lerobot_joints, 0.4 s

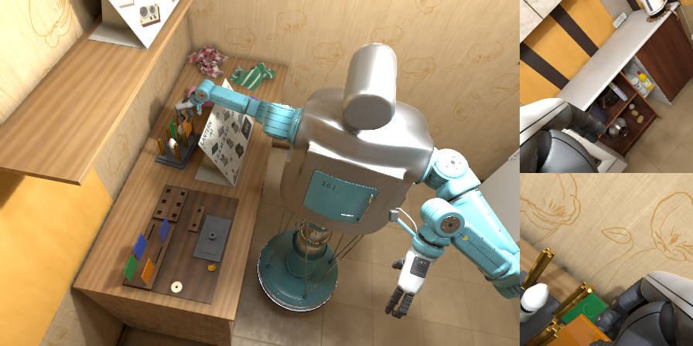R joints -45 12 94 82 47 -59 -2, -186 -709 174, -1 1 -100, 3 -100 -1, 0, tips 15 39 124, 24 53 125, 6 53 125. L joints 79 43 -50 137 66 -115 76, 376 171 473, 0 0 -100, -100 0 0, 96, tips 15 12 123, 21 -106 124, 4 -106 125. Torso joints 463. Base. Camera 722 -114 1271, -56 -14 -82, -33 94 7
{"right_j1.pos": -44.8, "right_j2.pos": 11.5, "right_j3.pos": 93.9, "right_j4.pos": 81.6, "right_j5.pos": 47.1, "right_j6.pos": -58.6, "right_j7.pos": -2.2, "right_grip.pos": 0, "right_thumb_x.pos": 15.2, "right_thumb_y.pos": 38.8, "right_thumb_z.pos": 123.8, "right_index_x.pos": 23.6, "right_index_y.pos": 53.1, "right_index_z.pos": 125.5, "right_middle_x.pos": 6.4, "right_middle_y.pos": 53.4, "right_middle_z.pos": 124.7, "left_j1.pos": 79.4, "left_j2.pos": 42.9, "left_j3.pos": -49.8, "left_j4.pos": 137.2, "left_j5.pos": 66.4, "left_j6.pos": -115.1, "left_j7.pos": 76.3, "left_grip.pos": 100, "left_thumb_x.pos": 15.2, "left_thumb_y.pos": 12.0, "left_thumb_z.pos": 123.1, "left_index_x.pos": 21.2, "left_index_y.pos": -105.7, "left_index_z.pos": 124.2, "left_middle_x.pos": 4.1, "left_middle_y.pos": -106.2, "left_middle_z.pos": 125.3, "t1.pos": 463.0, "forward.pos": 0.0, "left.pos": 0.0, "turn_left.pos": 0.0}

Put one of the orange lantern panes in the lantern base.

{"right_j1.pos": -42.8, "right_j2.pos": 14.2, "right_j3.pos": 91.1, "right_j4.pos": 73.1, "right_j5.pos": 46.9, "right_j6.pos": -55.8, "right_j7.pos": -4.9, "right_grip.pos": 0, "right_thumb_x.pos": 16.3, "right_thumb_y.pos": 50.3, "right_thumb_z.pos": 120.0, "right_index_x.pos": 21.7, "right_index_y.pos": 46.2, "right_index_z.pos": 122.6, "right_middle_x.pos": 6.3, "right_middle_y.pos": 48.0, "right_middle_z.pos": 121.9, "left_j1.pos": 79.4, "left_j2.pos": 42.9, "left_j3.pos": -49.8, "left_j4.pos": 137.3, "left_j5.pos": 66.4, "left_j6.pos": -115.1, "left_j7.pos": 76.3, "left_grip.pos": 100, "left_thumb_x.pos": 15.2, "left_thumb_y.pos": 12.0, "left_thumb_z.pos": 123.1, "left_index_x.pos": 21.2, "left_index_y.pos": -105.7, "left_index_z.pos": 124.2, "left_middle_x.pos": 4.1, "left_middle_y.pos": -106.2, "left_middle_z.pos": 125.3, "t1.pos": 463.1, "forward.pos": -0.2, "left.pos": 0.0, "turn_left.pos": 0.0}
